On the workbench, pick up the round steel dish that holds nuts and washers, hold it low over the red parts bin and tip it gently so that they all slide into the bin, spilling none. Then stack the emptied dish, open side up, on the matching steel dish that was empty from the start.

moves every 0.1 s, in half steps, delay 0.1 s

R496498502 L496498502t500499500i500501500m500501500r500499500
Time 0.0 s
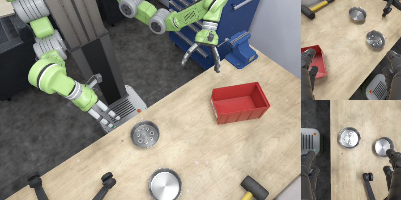C558 R450668341536593512558488419126t518426647i518574647m482574647r482426647e395645395 L544682397478575438403486518126t518574647i518426647m482426647r482574647e503677470

L493498500499502497500t500494500i500506500m500506500r500494500
R492496502497502501500 L483498497497504493500t500488500i500512500m500512500r500488500
R486494500493502500500 L468498494494508487500t500489500i500512500m500512500r500488500
R480492502490504501500 L455498493492512479500t500491500i500511500m500511500r500489500
R474486500487504502500 L444496489489516472500t500494500i500511500m500511500r500489500
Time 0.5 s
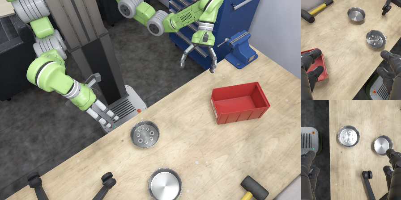C558 R448667340536593508557485419126t518426647i518574647m482574647r482426647e395646396 L540682396481575437403494522107t518562647i518439647m482439647r482561647e500679470

R469484500484506499500 L437496484488518469500t500495500i500511500m500511500r500489500
R465482500481508500500 L435498483491518469500t500495500i500511500m500511500r500489500
R461482499480508502500 L435500483491520469500t500493500i500511500m500511500r500489500
R459480498479508504500 L435500483491520469500t500492500i500511500m500511500r500489500
R459480498476508504500 L434500485494520468500t500491500i500512500m500512500r500488500
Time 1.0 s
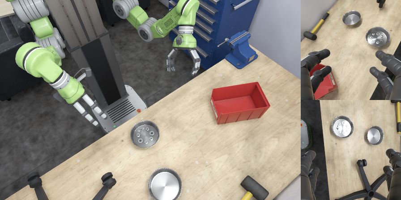C558 R439663339535593490552472419126t518426647i518574647m482574647r482426647e390649401 L524681391492573432411524537081t518552647i518455647m482455647r482545647e488688470

R456480499475510503500 L434500485494520468500t500491500i500505500m500505500r500495500
R453478499475510503500 L435498483494522468500t500491500i500505500m500505500r500495500
R453478499475510503500e489536514 L433498482496522469500t500492500e478510498
R454478498473510502500 L432500484497520470500t500498499i500506499m500506499r500494499
R454480498475510503500 L435500483497520467500t500488498i500521496m500521496r500479496
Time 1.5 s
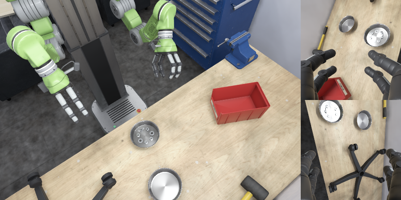C558 R427657338531588464545453424126t518426647i518574647m482574647r482426647e386657408 L506681386500571430431551552058t518539647i518464647m482464647r482536647e476695469

R456478499475510503500 L435498483497522467500t500499500i500501500m500501500r500499500
R458480500476510504500 L434500485498522468500t500498501i500495501m500495501r500505501
R461482499477510502500 L434500485500522469500t500502501
R463482498480508502500 L435498483500522469500
R468484499482506503500 L435500483500522469500
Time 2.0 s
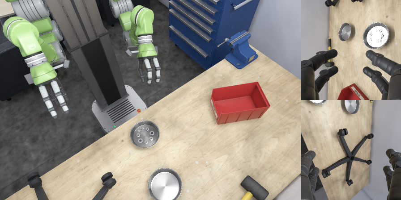C558 R416652336526578442540437433126t518426647i518574647m482574647r482426647e383665412 L488681381508569428461568562052t518535647i518466647m482466647r482534647e466699469

R472488499485506502500 L438498485501522472500
R477488500487506502500 L449498487500518477500
R483490501489504503500 L461500490501514484500
R489494503492504502500 L474500496500510488500
L486498500500506493500
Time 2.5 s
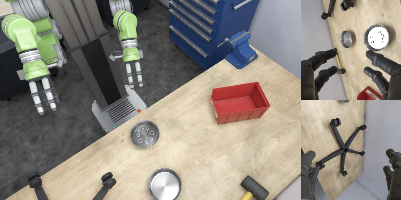C558 R409648335521570432538430440126t518426647i518574647m482574647r482426647e381670414 L475682377511568427488573567053t518535647i518466647m482466647r482534647e458701467

R500498504 L494498501
hold
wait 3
L500498504
R500496504
L500498504
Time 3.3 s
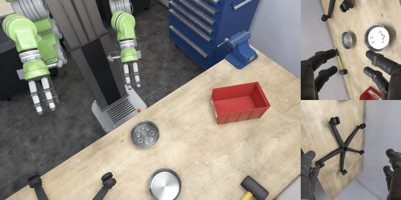C558 R409648335521570431538429440126t518426647i518574647m482574647r482426647e381671414 L474681376511568427490574567053t518535647i518466647m482466647r482534647e457701467

R500498504 L500498504
hold
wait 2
R500504504 L501504503
R500514504e500516500 L501514503e501514498
R501524503e501528498 L500524504e502528497
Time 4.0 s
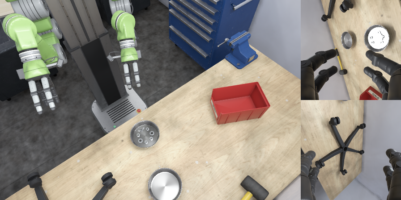C558 R408649335521570431538429440126t518426647i518574647m482574647r482426647e381671415 L474682377511568427490574567053t518535647i518466647m482466647r482534647e457701468

R501532503e502536497 L501534503e502536497
R501540503e500542500 L499540502e500540500
R499550502e499550502 L499550502e500544504
R499550502e499552502 L499550502e500546504
R500544504e500548500 L500546504e501544503
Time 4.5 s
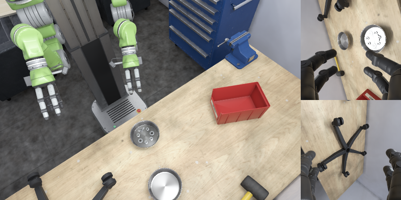C558 R409658335521570431538429440126t518426647i518574647m482574647r482426647e381682415 L474691377511568427490574567053t518535647i518466647m482466647r482534647e457711468

R500540504e501544498 L500542504e500542500
R501540503e501542498 L501540503e501542498
R499542502e500542500 L501542503e501542498
R499542502e500544500 L501542503e501544498
R501542503e501544498 L501542503e501544498
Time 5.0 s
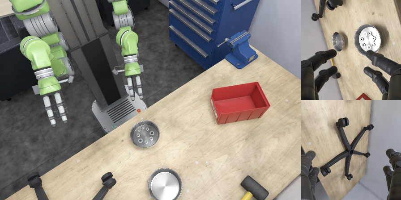C558 R409672335521570431537429440126t518426647i518574647m482574647r482426647e381694415 L474705377511568427490574567053t518535647i518466647m482466647r482534647e457723469

R500542504e501544498 L499542502e501544498
R500542504e500544500 L499544502e501544498
R499542502e501544498 L501542503e501544498
R501540503e501544498 L501540503e501542498
R501540503e501542498 L499540502e501542498
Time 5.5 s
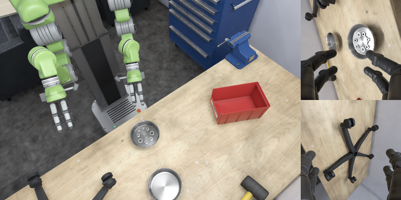C558 R409683335521570431537429440126t518426647i518574647m482574647r482426647e381706415 L474716377511568427490574567053t518535647i518466647m482466647r482534647e457735468

R501542503e500544500 L498542503e500542500
R499542502e500544500 L500544504e500544500
R498540503e501544498 L501540503e501542498
R500540504e501544498 L501540503e502542497
R501542503e500544500 L499542502e501542498
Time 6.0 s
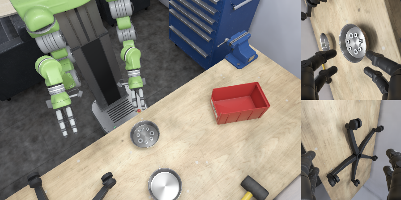C558 R408696335521570431538429440126t518426647i518574647m482574647r482426647e381718415 L474729377511568427490574567053t518535647i518466647m482466647r482534647e457747469

R501540503e500542500 L499540502e501542498
R499532502e499536497 L499534502e501538494
R499522502e500526496 L501522503e504530490
R501512503 L501512503e500518493
Le501504498
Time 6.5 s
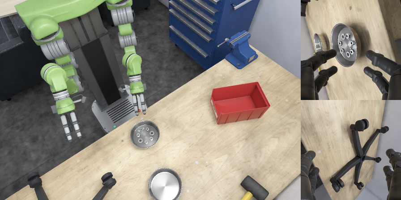C558 R408705335521570431538429440126t518426647i518574647m482574647r482426647e381728415 L474738377511568427491574567053t518535647i518466647m482466647r482534647e457758467

hold
R498500503
hold
hold
L500508496t500495500i500505500m500505500r500495500
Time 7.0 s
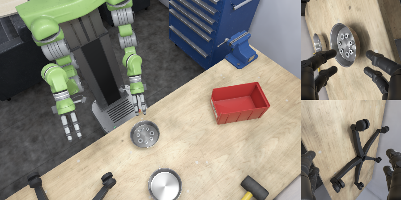C558 R408706335521570431537429440126t518426647i518574647m482574647r482426647e381728415 L474739377511568427490574567053t518535647i518466647m482466647r482534647e458758467

L504518490
L503526488t500494500i500505500m500505500r500495500
L504530486t500494500i500505500m500505500r500495500
L503532483t500494500i500506500m500506500r500494500
L504532482t500494500i500506500m500506500r500494500
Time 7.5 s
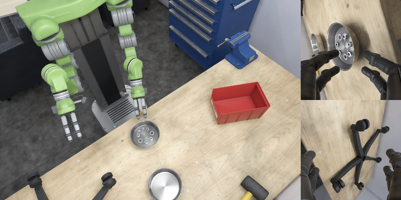C558 R408706335521570431538429440126t518426647i518574647m482574647r482426647e381728415 L474744374511568427490574567041t518528647i518471647m482471647r482529647e457760469

L503528483t500494500i500506500m500506500r500494500
L501524487499500502500t500494500i500506500m500506500r500494500
L501518491t500494500i500506500m500506500r500494500
L501512494500500500500t500494500i500506500m500506500r500494500
L499506497t500494500i500506500m500506500r500494500
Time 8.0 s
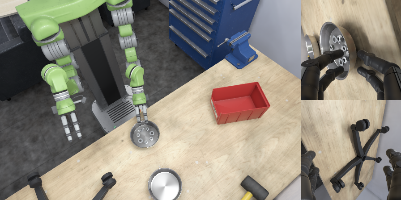C558 R408706335521570431538429440126t518426647i518574647m482574647r482426647e381728415 L475752369510568427490573567023t518518647i518480647m482480647r482520647e457761470

L500502500t500494500i500506500m500506500r500494500
Lt500494500i500506500m500506500r500494500
L501500503t500494500i500506500m500506500r500494500
L499500502t500494500i500506500m500506500r500494500
L499502502t500495500i500501500m500501500r500494500
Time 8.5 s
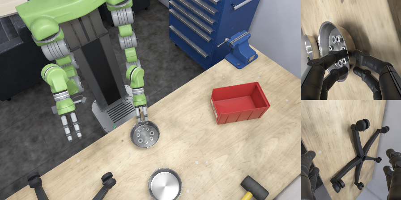C558 R408706335521570431538429440126t518426647i518574647m482574647r482426647e381728415 L475753368510568427490573567005t518509647i518488647m482488647r482512647e457761470

Lt500498499i500503499m500503499r500496499
Lt500488494i500519491m500518491r500485492
L500500500t500479487i500534479m500534479r500472481
L500500500t500472481i500543469m500542469r500463472
Li500541470m500541470
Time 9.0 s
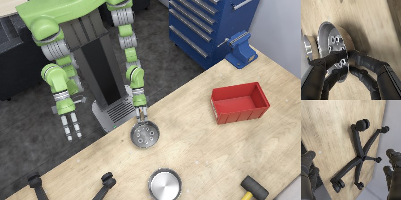C558 R408706335521570431538429440126t518426647i518574647m482574647r482426647e381728415 L475753368510568428490573567000t518505646i518490647m482490647r482506646e457762470

Lt500474483m500539472
Lm500538473
hold
hold
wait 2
L501494503
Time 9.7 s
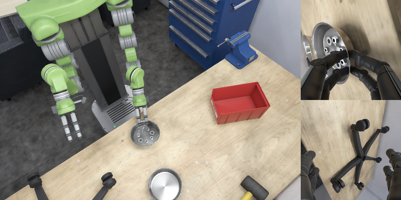C558 R408706335521570431537429440126t518426647i518574647m482574647r482426647e381728415 L475754368510569428490573568000t519504645i518491646m482492646r482506646e457761470

hold
hold
hold
L498492503
L500488504
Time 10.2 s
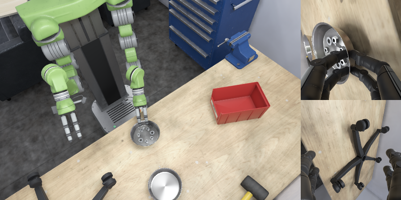C558 R408706335521570431538429440126t518426647i518574647m482574647r482426647e381728415 L475753368510569428490573568000t519504645i518491646m482492646r482506646e457761470

L501482503
L501474503
L502456504t499477485m500539472r500464474
L506440506
L513424506497494501500
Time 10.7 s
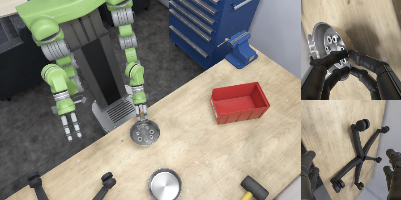C558 R408706335521570431538429440126t518426647i518574647m482574647r482426647e381728415 L476746368510569428490573568000t520502644i518490647m482492646r482505645e458759466

L523416509497486501500t498479486i500542469m500539471
L543414515498480499500
L562418517500478500500
L579430521499476502500
L590446522499476502500
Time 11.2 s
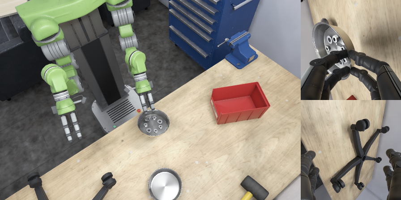C558 R408706335521570431537429440126t518426647i518574647m482574647r482426647e381728415 L485727371519569430481573566000t519501644i518490647m482492647r482505645e463748455

L597460525498476499500t498479487i501542468m501539470e543472484
L599470526498476499500e544480490
L599478526498476499500e545482495
L601482527498478499500e546484498
L601488527498478499500e545486500
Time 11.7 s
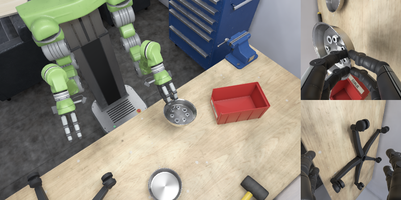C558 R409706335521570431538429440126t518426647i518574647m482574647r482426647e381728415 L512717377534570436466572561000t519501644i518490647m482492647r482505645e474740451

L601490527498476499500t498480488i501542468m501539470r501465475e544488501
L602494525498476499500e541488502
Re500500500 L600496524498476499500e541490502
L602498525499476497500i501542467m501540470r501465475
L602500525499476497500
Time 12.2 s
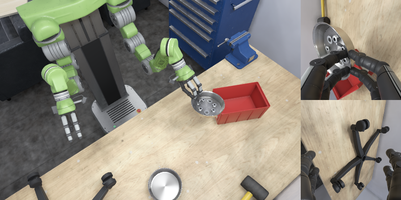C558 R409706335521570431538429440126t518426647i518574647m482574647r482426647e381729415 L541716383546571446453571552000t519502644i518490647m482492647r482505645e487736452

L600502524498476499500
L599502526497476498500
L593502525498478496500i501543467m501539470r501465476
L585502522499480497500i501543466m501540469r501465475
L569502517499484497500t498481489i501543467m501540470r501465476
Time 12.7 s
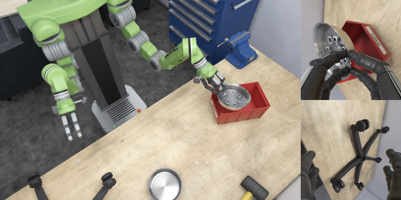C558 R409706335521570431538429440126t518426647i518574647m482574647r482426647e381728415 L569717390556571457442570541000t519502644i518490647m482492647r482505645e498730453

L555502513498486496500i501543466m501540469r501465476
L539500510498490496500i501543466m501540469r501465475
L524498508498494496500i501543466m501540469r501465476
L510496504i501543466m501540469r501465476
L500494500499498497500i501543466m501540469r501465476
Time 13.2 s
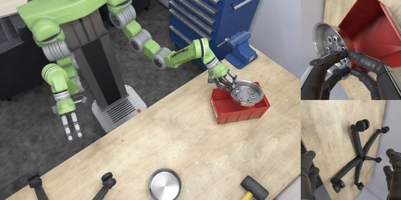C558 R409706335521570431538429440126t518426647i518574647m482574647r482426647e381728415 L584719394560571464438570534000t519502644i518490647m482492646r482505645e504726454

Li501543466m501540469r501465476
L496496502499500497500i501543465m501540469r501466476
L496498502i501543465m501540469r501466476
Li501543465m501540469r502466476
L496494500496498500500i501543465m501540469r502466476
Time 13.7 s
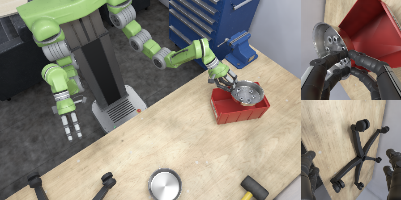C558 R409706335521570431538429440126t518426647i518574647m482574647r482426647e381728415 L584719393561571465438570534000t519502644i518490647m482492646r482505645e504726454

L494490499494496506500i501543465m501540469r502466477
L492488497491494511500t498481490i501543465m502540469r502466477
L492486497489492514500i501543465m502540469r502466477
L492484497485490521500i502543465m502540469r502466477
L495484497481488523500i502543464m502540468r502466476
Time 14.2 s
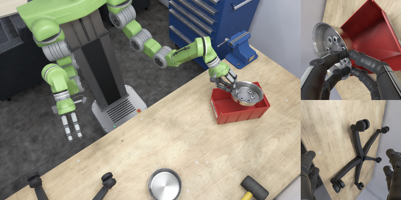C558 R409706335521570431538429440126t518426647i518574647m482574647r482426647e381728415 L583717392555575463429566526000t519502645i518490647m482493646r482506645e505723453

L495486497477488526500i502543464m502540469r502466477
L494486499477490526500t497481489i502543464m502540469r502466477
L497486501475492525500i502543464m502540469r502466477
L498488499474492524500i502544464m502539469r502466477
L499488502474492524500i502544464m502539469r502466477
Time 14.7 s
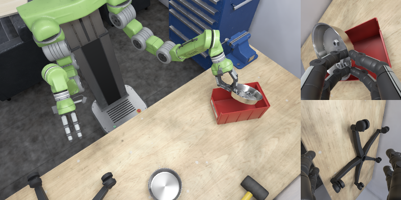C558 R409706335521570431538429440126t518426647i518574647m482574647r482426647e381728415 L582715391540578452413549506000t519502645i518490647m482493646r482506645e510717456

L499490502474494524500i502544464m502539469r502466477
L501490503472494523500i502544463m502539468r502466477
L499490502472494523500i502544463m502539468r502466477
L498490503470496522500i502544463m502539468r502466477
L500492504470496522500i502544463m502539469r502466477
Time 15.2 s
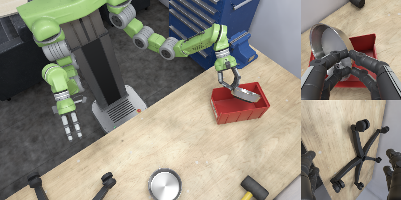C558 R409706335521570431538429440126t518426647i518574647m482574647r482426647e381728415 L583713390526571435404526490000t519502645i518490647m482493646r482506645e514716462

L500494504470496522500i502544463m502539469r502466477
L501494503469498521500t498482490i502544463m502539470r502466478
L500494504468498518500i502544463m502539470r502466478
L500494504469498516500i502544463m502539470r502466478
L500494504470500514500i502544463m502538470r502466478
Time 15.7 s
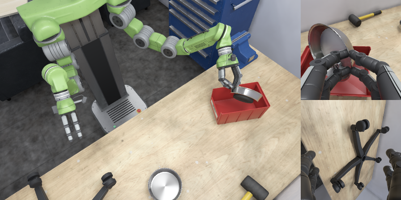C558 R409706335521570431538429440126t518426647i518574647m482574647r482426647e381728415 L583712390516555418401503483000t519502645i518490647m482494646r482506645e516721469

L498496503474500512500i502544463m502538470r502466478
L498496503475500510500i502544462m502538470r502466478
L498496503476500509500i502544462m502538470r502466477
L498498503477500507500i502544462m502538470r502466477
L496496502478500505500i502544462m502538470r502466478
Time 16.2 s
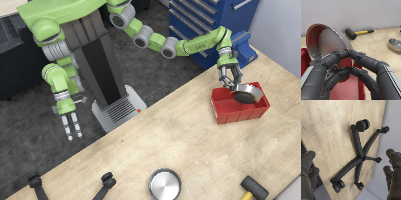C558 R409706335521570431538429440126t518426647i518574647m482574647r482426647e381728415 L583711390511537408402488484000t519503645i518491647m482494646r482506645e515727474

L496498502480500506500i502544462m502538470r502466478
L496496502480500506500i502544462m502538471r502466478
L496498502478500505500i502544462m502537471r502466478
L496498502479502504500i502544462m502537471r502466478
L499498502479502504500i502544462m502537471r502466478
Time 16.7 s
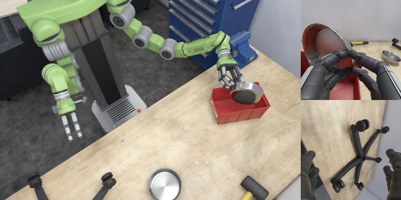C558 R409706335521570431538429440126t518426647i518574647m482574647r482426647e381728415 L583711391509518402403478487000t519503645i518491647m482494645r482506645e513732477

L499498502479502504500i502544462m502537471r502466478
L496498502480502502500i502544462m502537472r502466478
L494498501483502501500t497480489i502544462m502537472r502465477
L496498500487502502500i502544462m502537472r502465477
L497496501490500501500i502544462m502537472r502465477
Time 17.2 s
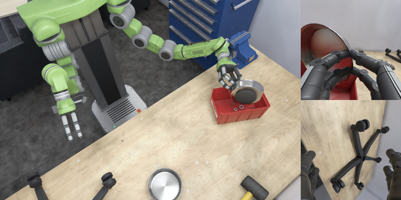C558 R409706335521570431538429440126t518426647i518574647m482574647r482426647e381728415 L583711391506502400404473493000t519503646i518491646m482494645r482506645e512736479

Lt498480488i502544462m502537472r502465477
Li502543462m502536472r502465477
Li502543462m502536472r502465477
Li502543462m502536472r502465477
Li502543462m502536473r502465477
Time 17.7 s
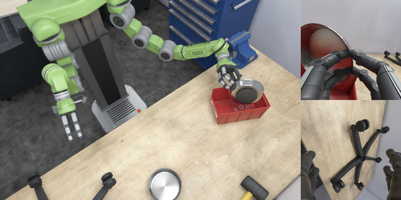C558 R409706335521570431538429440126t518426647i518574647m482574647r482426647e381728415 L584711391506499400404472494000t519504646i518491646m482494645r482506645e511737479

Li502543462m502536473r502465477
L496496500i502543462m502536473r503465477
L494498499t498479488i502543462m502536473r503465477
L493498500i502543462m502536473r503465477
Li502543462m502536473r503465477
Li502543462m502536474r503465477
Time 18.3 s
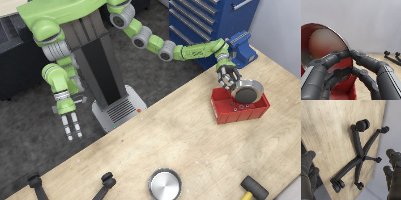C558 R409706335521570431538429440126t518426647i518574647m482574647r482426647e381728415 L583711390506499400404472494000t519504646i518492646m482494645r482506645e511737479

Li502543462m502536474r503465477
L496490500500502496500i502543462m502536474r503465477
L492476497504504490500i502543462m502536474r503465477
L482460487506506483500i502543462m502536474r503465477
L463452468511510474500i502543462m502536474r503465477
L444456449516514467500i502543462m502535474r503465477
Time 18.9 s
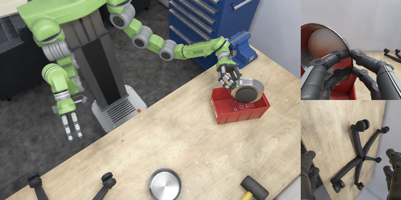C558 R409706335521570431538429440126t518426647i518574647m482574647r482426647e381728415 L582707389504502400402479496000t519504646i518492646m482495645r482506645e512735477

L428468434518516464500i502543462m502535474r503465477
L420482427520516460500i502543462m502535474r503465477
L419490426519518458500i502543462m502535474r503465477
L418496428518518459500i502543461m503535474r503465476
L416502427518518459500t497479487i502543461m503535474r503465476
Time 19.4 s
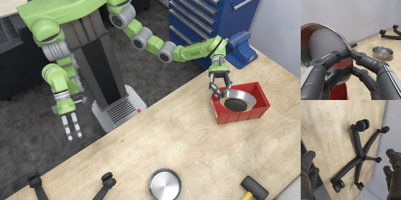C558 R409706335521570431538429440126t518426647i518574647m482574647r482426647e381728415 L564702371493520402401512510000t519504646i518492646m482494645r482506645e511728466

L419506426518518459500i502543461m503535474r503465476
L419510426520516460500i502543462m503535475r503465477
L420514427520516460500i502543461m503535474r503465477
L419516429519518458500i502543462m503535475r503465477
L419518429518518459500i502543462m503535475r503465477
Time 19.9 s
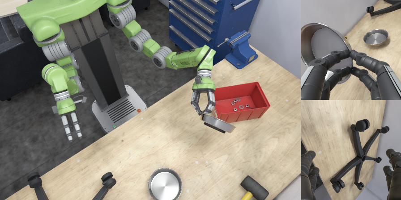C558 R409706335521570431538429440126t518426647i518574647m482574647r482426647e381728415 L544705353489540409413540528000t518504646i518492646m482494645r482506645e503723451

L419522429518516459500i502543461m503535474r503465477
L421526430518516459500i502543461m503536474r503465477
L423528431518516459500t498479488i502543461m503536474r503466477
L424532432518516459500i502543461m503536474r503466477
L424538432518516459500i502543462m503536474r503466478
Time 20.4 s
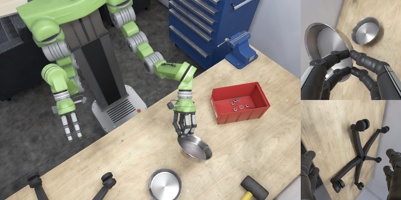C558 R409706335521570431538429440126t518426647i518574647m482574647r482426647e381728415 L521713330495562421442562553000t518504645i518492646m482494646r482506645e490715436

L427544436517516461500i502543462m503536474r503466478
L429550440517516461500i502543461m503536473r503466478
L437552447516514463500i502543461m503536473r503466478
L449548457513512468500i502543461m503537473r503466478
L463540468510510476500i502543461m503537473r503466478
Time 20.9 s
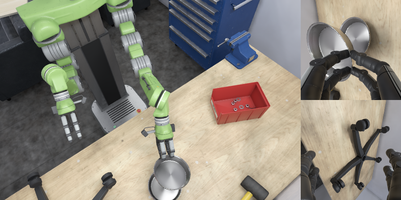C558 R408706335521570431537429440126t518426647i518574647m482574647r482426647e381728415 L502727312508575434475565572000t518504645i518492646m482494646r482506645e475706423

L477530481506506483500i502543461m503537473r503466478
L488516493502504489500i502543461m503537473r503466478
L497506501i502543461m503537473r503466478
Li502543461m503537473r503466478
Li502543461m503537473r503467478
